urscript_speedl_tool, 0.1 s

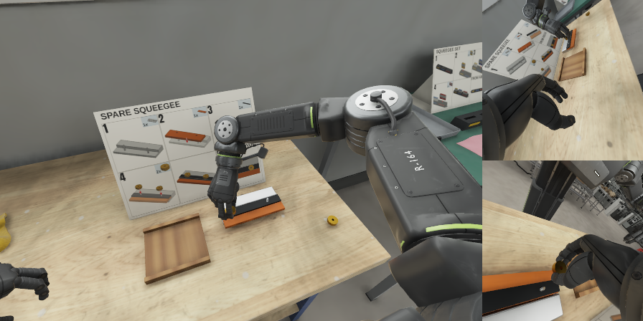R -25 473 318, 6 99 -8, -30 -6 -95, 20, tips 13 21 104, 20 53 105, 5 55 105, -8 34 48, -18 34 43. L -352 413 96, 0 100 0, -57 0 -82, 34, tips 12 -16 104, 20 -62 105, 5 -62 105, -8 -34 56, -18 -33 50. Base. Head -20 43. Camera 1423, 0 68 73, 100 0 0

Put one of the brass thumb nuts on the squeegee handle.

speedl(in_tool([-0.006, -0.012, 0.003, 0.02, -0.08, 0.08]), a=5) # right
rq_move(239) # right
set_thumb([0.000, 0.000, 0.000]) # right
set_index([0.000, 0.000, 0.000]) # right
set_middle([0.000, 0.000, 0.000]) # right
set_ring([0.000, 0.000, 0.000]) # right
set_little([-0.003, 0.010, 0.001]) # right
speedl(in_tool([0.003, 0.002, -0.001, 0.00, 0.00, 0.00]), a=5) # left
rq_move(149) # left
set_thumb([0.000, 0.000, 0.000]) # left
set_index([0.000, 0.000, 0.000]) # left
set_middle([0.000, 0.000, 0.000]) # left
set_ring([0.000, 0.000, 0.000]) # left
set_little([0.000, 0.000, 0.000]) # left
set_base([0.000, 0.000, 0.00])
set_head([0.00, 0.00])
